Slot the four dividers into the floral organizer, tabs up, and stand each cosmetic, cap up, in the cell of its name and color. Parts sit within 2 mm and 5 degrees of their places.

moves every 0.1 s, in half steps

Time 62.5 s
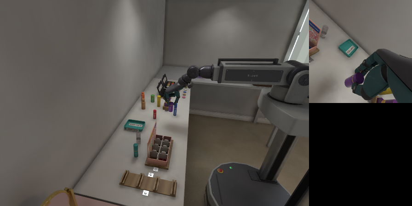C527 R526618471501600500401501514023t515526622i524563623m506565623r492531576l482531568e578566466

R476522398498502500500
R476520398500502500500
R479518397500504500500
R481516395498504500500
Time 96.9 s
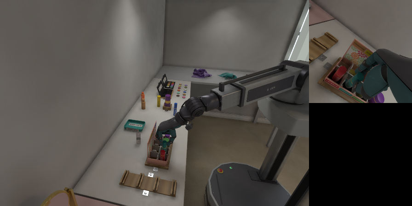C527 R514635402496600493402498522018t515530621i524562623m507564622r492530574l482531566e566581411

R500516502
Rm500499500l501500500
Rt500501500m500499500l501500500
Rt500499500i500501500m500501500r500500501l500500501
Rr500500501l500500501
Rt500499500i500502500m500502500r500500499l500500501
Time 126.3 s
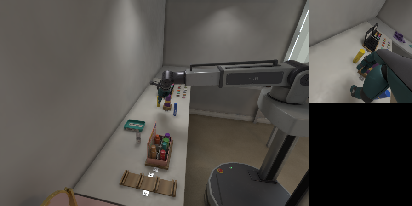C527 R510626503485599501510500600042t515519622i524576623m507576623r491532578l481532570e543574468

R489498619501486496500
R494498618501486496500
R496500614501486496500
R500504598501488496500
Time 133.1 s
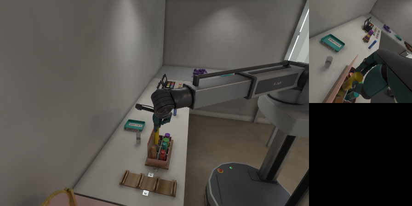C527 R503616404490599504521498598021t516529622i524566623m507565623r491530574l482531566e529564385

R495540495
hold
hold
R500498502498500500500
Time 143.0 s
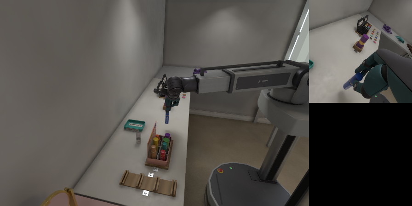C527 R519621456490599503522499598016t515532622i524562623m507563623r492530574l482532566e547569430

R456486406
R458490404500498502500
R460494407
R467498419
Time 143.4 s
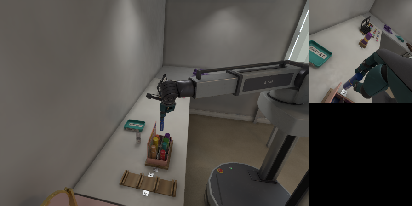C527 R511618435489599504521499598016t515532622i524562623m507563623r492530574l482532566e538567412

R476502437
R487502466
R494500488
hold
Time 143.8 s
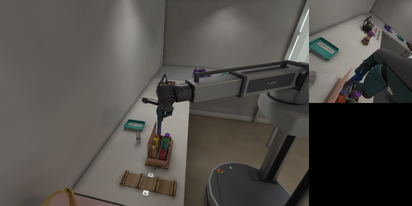C527 R508619426489599503521499598016t515532622i524562623m507563623r492530574l482532566e535567404

hold
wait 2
R499500504
R501500504
hold
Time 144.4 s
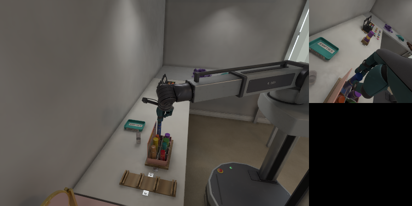C527 R508619426489599503521499598016t515532622i524562623m507563623r492530574l482532566e535567404

Rt501503500l501500500
hold
hold
R497514503
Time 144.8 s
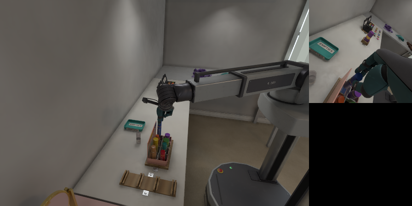C527 R508619426489599503521499598016t515532622i524562623m507563623r492530574l482532566e535567405

R497530503
R497544503
R500546502
R500540502
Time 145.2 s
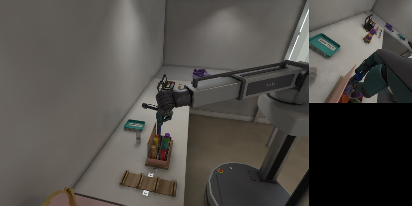C527 R508627426489599503521499598016t515532622i524562623m507563623r492530574l482532566e534574405

R500528502
R500514502
R500506502
Rt500501500i500499500m500499500
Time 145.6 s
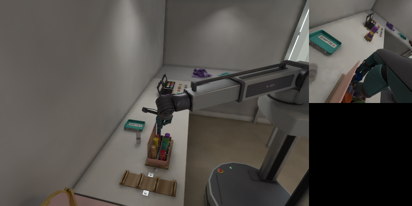C527 R508631426489599503521499598016t515531622i524562623m507563623r492530574l482532566e534578405

Rt500499500i500501500m500501500r500500501
Rr500500501
Rt500499500i500501500m500502500r500500499
Rt500499500i500502500r500500499
Rt500497500i500503500m500503500
Rt500496500i500505500m500504500r500500501l500500501
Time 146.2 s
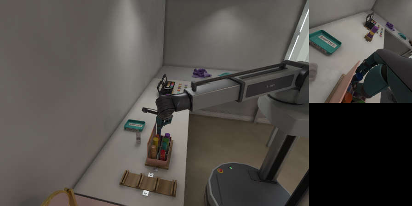C527 R508631426489599503521499598020t515530622i524565623m507565623r492530574l483532566e534578405

Rr500501502l500500502
Rr499501503
Rl500501502
Rl500501502
Ri499499500l500501502
hold
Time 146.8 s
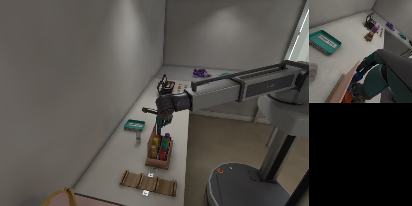C527 R508631426489599503521499598027t515526622i524568623m507568623r491531578l482532569e534578405

Rl500500502
Rt500501500
R499500504498500498500
R499500506t500503500i500498500m500498500
Rt500506500i500494500m500494500
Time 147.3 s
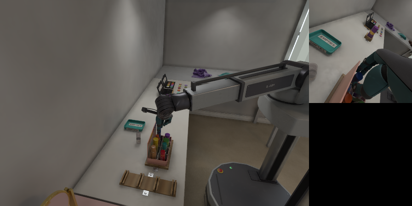C527 R508631427490599503521500598024t515528622i523567623m507567623r491531578l482532570e534578405

hold
Rt500503499i500498499m500498499
Rt500503499i500499500m500499499r500500497l501500499
Rt500504498i500498499m499498499r500499496l501500498
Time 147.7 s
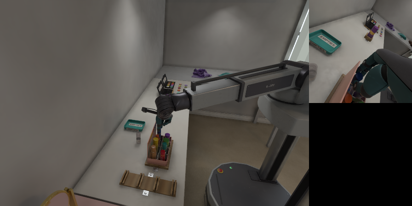C527 R508631427490599503521500598017t515532622i523563623m507564622r491531577l482532569e534578405

R500498502t500504499l501500497
R500486500r500499496
R502472498
R502460498i500498500
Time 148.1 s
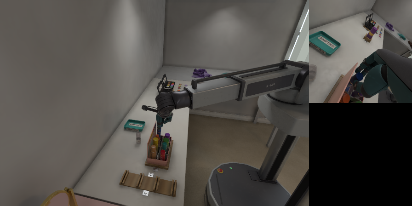C527 R508627426490600503521500598016t515532622i524563622m506563622r491530574l482532566e534575405

R500456498
R500454500
R500458502
R500474502
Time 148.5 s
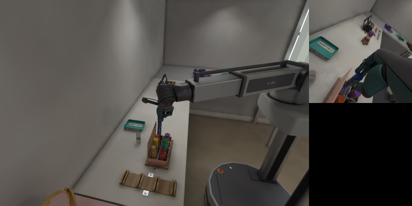C527 R508618426490599502521500598016t515532622i524563623m506563622r491530574l482532566e535567405

hold
hold
hold
R497514503
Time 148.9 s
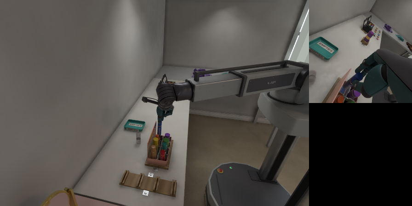C527 R508618426490599503521500598016t515532622i524563623m506563622r491530574l482532566e535567405

R495530503
R497544503
R498550502
R500544502
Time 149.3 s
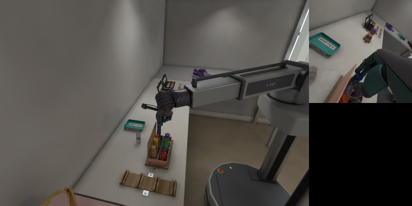C527 R508627426490600503521499598016t515532622i524563623m506563622r491530574l482532566e534574405

R500534502
R500516502
R500506502t500502500
Rt500501500i500499500m500499500r500500499
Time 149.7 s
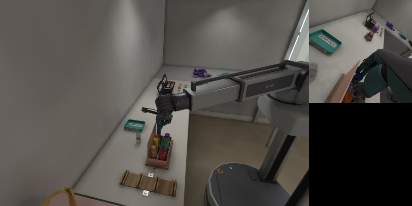C527 R508631426490599503521500598016t515532622i524563623m506563622r491530574l482532566e534577405

Rt500499500i500501500m500501500r500500501
Rr499500500
Rt500499500i500501500m500502500r500500499
Rt500499500i500502500r500500499
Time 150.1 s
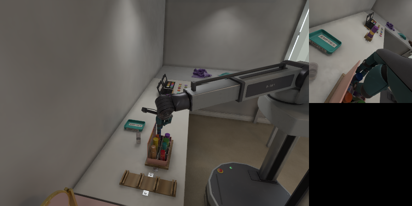C527 R508631426490599503521500598018t515531622i524564623m506564623r491530575l482532566e534578405

Rt500497500i500503500m500503500
Rr500500501l500500502
Rr500501502
Rr500501502l500500504
Rr500501502l500501502
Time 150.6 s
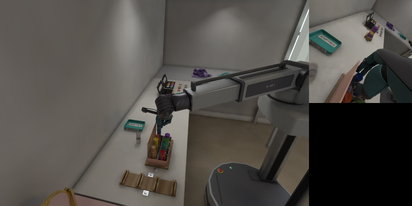C527 R508631426490599503521500598024t515528622i524567623m506567623r491531577l482532569e534577405

Rl500501502
Rl500501502
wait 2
R500478502
R502460500500496500500t500498500i500501500m500502500
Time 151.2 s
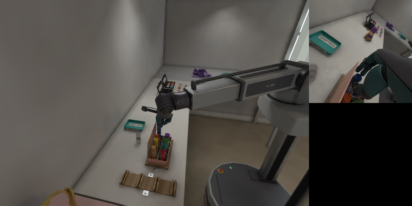C527 R508628426490600503521500598024t515528622i524567623m506567623r491532578l482532570e534576405

R516460491500484498500t500495500i500505500m500505500
R531468480499472496500t500492500i500508500m500508500
R546476471499466494500t500491500i500509500m500509500
R555478467499462494500
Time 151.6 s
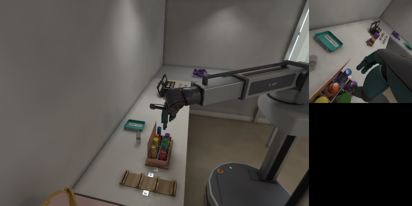C527 R515621421493600501501499600041t515520622i524576623m506576623r491532578l482532570e543570403

R555478467499460494500
R552478469499460494500
R553478467499460494500
R553480467501462494500
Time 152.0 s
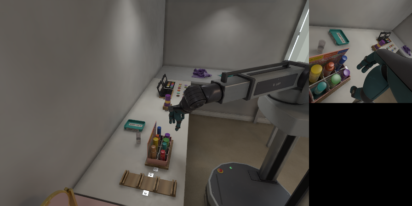C527 R527617414498600500472500596045t515518622i524577623m506578623r491532578l482532570e560566400

R541486473501466494500
R526494483501474496500
R512498492498484498500
hold
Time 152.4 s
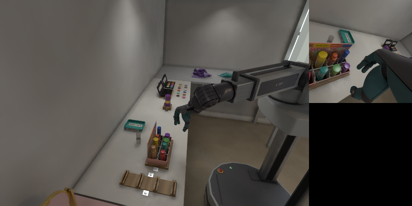C527 R532615411500600500456500590045t515518622i524577623m506578623r491532578l482532570e570564398

hold
hold
hold
hold
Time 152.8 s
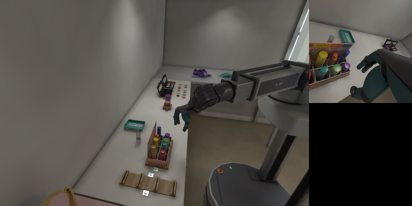C527 R532615411500600500457500590045t515518622i524577623m506578623r491532578l482532570e570564399

hold
hold
hold
hold
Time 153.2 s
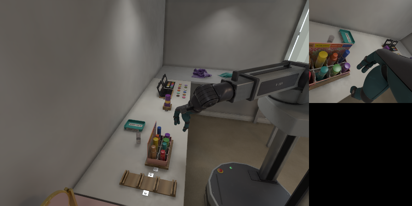C527 R532615411500600500457500590045t515518622i524577623m506578623r491532578l482532570e570564399

done
